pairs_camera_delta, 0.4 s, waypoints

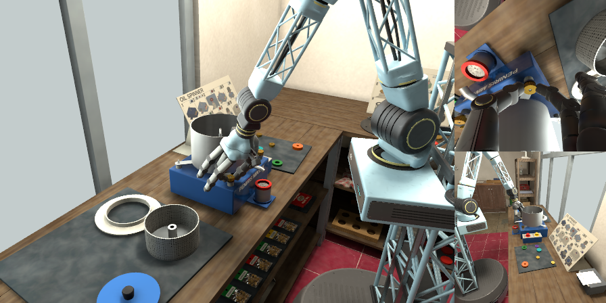R 13 79 1168, -22 76 61, -89 10 -45, 19, tips 0 -23 175, 30 95 176, 0 20 178, -30 96 176. Base. Camera 755, 1 -89 -46

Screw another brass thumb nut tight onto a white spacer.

position x=+0 y=+0 z=+0 rotation rx=-0.4 ry=+10.5 rz=+5.6 grip=-15 thumb thumb_x=+0 thumb_y=+26 thumb_z=-11 index index_x=+0 index_y=+1 index_z=-1 middle middle_x=+0 middle_y=-40 middle_z=-21 ring ring_x=+0 ring_y=+1 ring_z=+0 | base forward=+0 left=+0 turn_left=+0.0
